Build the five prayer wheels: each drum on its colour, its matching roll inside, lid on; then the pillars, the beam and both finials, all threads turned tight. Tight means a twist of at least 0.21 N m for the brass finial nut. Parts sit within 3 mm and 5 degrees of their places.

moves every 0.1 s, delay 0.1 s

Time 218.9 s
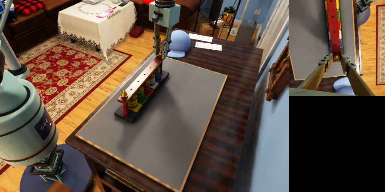C545 R523633465500600500417500555036e442470429

R500500500500460500500
R500500500500460500500
R500500500500460500500
R500500500500459500500
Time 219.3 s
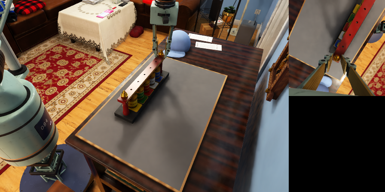C545 R523633465500600500400500498036e442471429

R500500500500459500500
R500500500500460500500
R500500500500460500500
R500500500500460500500
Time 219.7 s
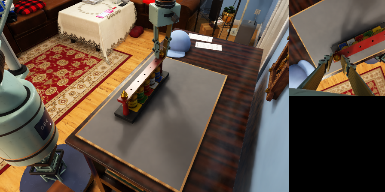C545 R523633465500600500424500435036e442471429

R500500500500460500500
R500500500500460500500
R500500500500460499500
R500500500500460500500
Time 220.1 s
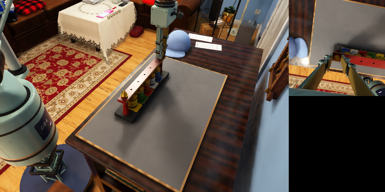C545 R524633465500600500476500403036e442470429

R500500500500460500482
R501500500500470500500
R500500499500485500500
hold
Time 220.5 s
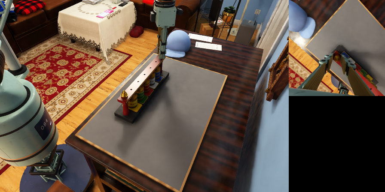C545 R524633465500600500518500402028e442470429

hold
R500500500500500500500
hold
hold
R500500500500517500500
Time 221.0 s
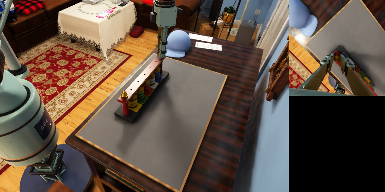C545 R524633465500600500517500401027e442470429

R500500500500534500500
R500500500500541500500
R500500500500541500500
R500500500500541500500
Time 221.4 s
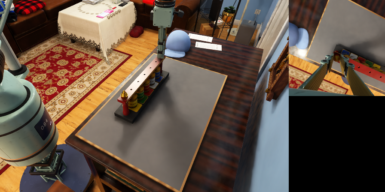C545 R524633465500600500457500410027e442471429

R500500500500540500500
R500500500500540500500
R500500500500541500500
R500500500500541500500
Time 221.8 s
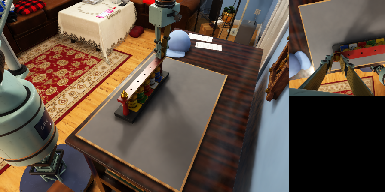C545 R524633465500600500417500445027e443471429

R500500500500540500500
R500500501500540500500
R500500501500541500500
R500499500500541500500
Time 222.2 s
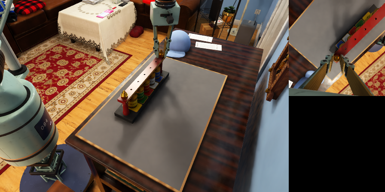C545 R524633465500600500401500511027e443471429

R500499500500540500500
R500499500500540500500
R500499501500541500500
R500499501500541500500
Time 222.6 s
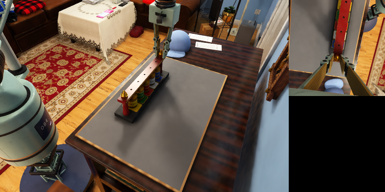C545 R523633465500600500420500560027e443471429

R500499501500540500500
R500499500500540500500
R500499500500541500500
R500499500500541500500
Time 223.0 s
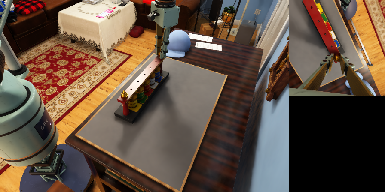C545 R523633465500600500470500595027e443471429

R500499501500540500500
R500499500500540500500
R500499500500540500500
R500499500500541500500
